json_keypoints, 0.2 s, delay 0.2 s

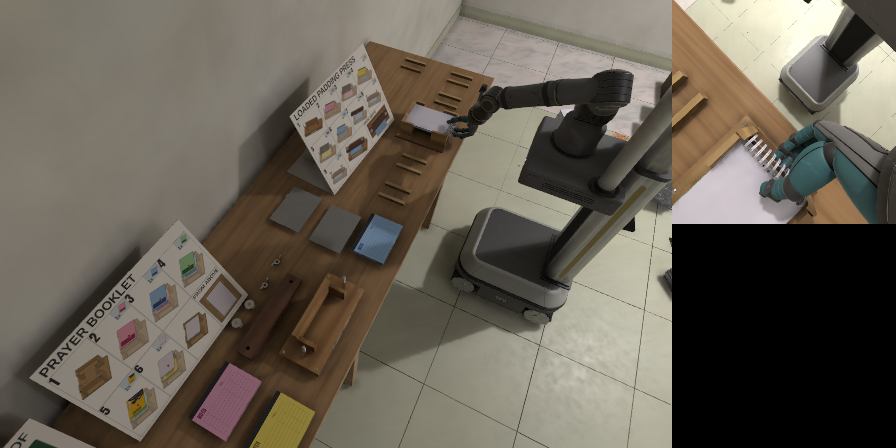R 441 103 52, 83 -9 -55, -56 -11 -82, 27, tips 12 12 105, 19 52 106, 3 51 105. Base. Camera 274 1292 1097, 27 -50 -82, -88 -47 0
{"arm": {"points": [341.7, 113.7, 117.6, 454.5, 105.4, 71.2, 428.5, 100.3, 32.5], "thumb": [12.3, 12.0, 105.3], "index": [18.6, 51.6, 106.1], "middle": [3.1, 51.4, 105.0]}, "base": [0.0, 0.0, 0.000]}

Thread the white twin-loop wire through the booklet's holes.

{"arm": {"points": [343.0, 113.2, 116.8, 456.8, 105.1, 71.8, 428.9, 99.7, 30.3], "thumb": [11.4, 8.6, 105.3], "middle": [3.1, 51.9, 105.0]}}
